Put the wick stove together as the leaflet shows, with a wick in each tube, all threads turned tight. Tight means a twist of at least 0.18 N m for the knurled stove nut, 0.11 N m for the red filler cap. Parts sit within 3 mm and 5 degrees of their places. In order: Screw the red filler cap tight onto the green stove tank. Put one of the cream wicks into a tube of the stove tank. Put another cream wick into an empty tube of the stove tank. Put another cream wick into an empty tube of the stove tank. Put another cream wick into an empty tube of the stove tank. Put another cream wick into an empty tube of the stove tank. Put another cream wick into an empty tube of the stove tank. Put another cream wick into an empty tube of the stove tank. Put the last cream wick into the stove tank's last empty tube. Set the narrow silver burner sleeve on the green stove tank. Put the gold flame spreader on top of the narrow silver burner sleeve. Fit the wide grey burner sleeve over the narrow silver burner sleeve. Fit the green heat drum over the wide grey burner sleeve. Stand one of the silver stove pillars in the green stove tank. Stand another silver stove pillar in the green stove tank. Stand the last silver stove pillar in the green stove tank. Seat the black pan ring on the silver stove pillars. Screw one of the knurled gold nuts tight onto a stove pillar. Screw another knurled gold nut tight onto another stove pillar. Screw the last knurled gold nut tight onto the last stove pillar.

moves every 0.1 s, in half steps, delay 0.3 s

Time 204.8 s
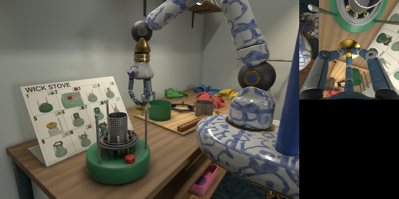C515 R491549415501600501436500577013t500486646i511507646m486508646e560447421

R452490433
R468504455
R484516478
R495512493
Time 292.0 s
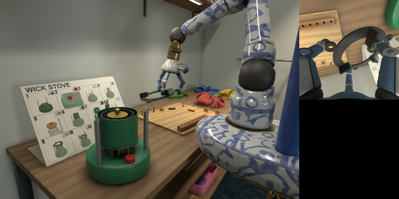C515 R520548458485599499402485488101t500439646i553529647m453526647e599448441

R449470400497502503500t501518500i481480498m507491499
R447472401499502503500t501518500e460488463
R447472401499502503500t501518500e457492464
R447476401497504503500t501518500e455494465
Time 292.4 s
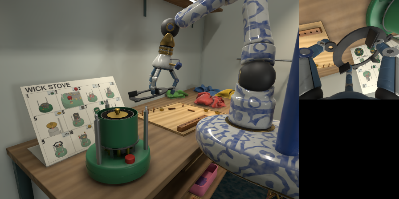C515 R509543437485599499402485491101t500439646i553529647m453526647e590444431

R448478403t501518500e453500476
R451484410497502503500t501518500e451506492
R458492422t501518500
R466502436499502503500t501518500
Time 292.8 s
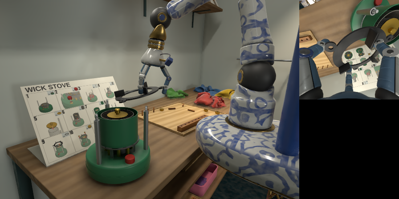C515 R498538416485599500401485494101t500439646i553529647m453526647e580442423

R474508450t501518500
R483512470t501518500
R493512488497500503500t501518500
R499508498t501518500
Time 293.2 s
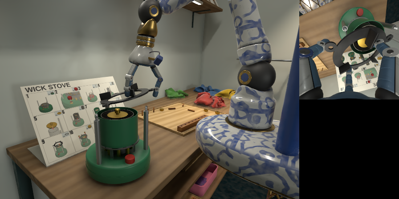C515 R490538400485599500401485496101t500439646i553529647m453526647e570444424

Rt501518500
Rt501518500
Rt501518500
Rt501518500
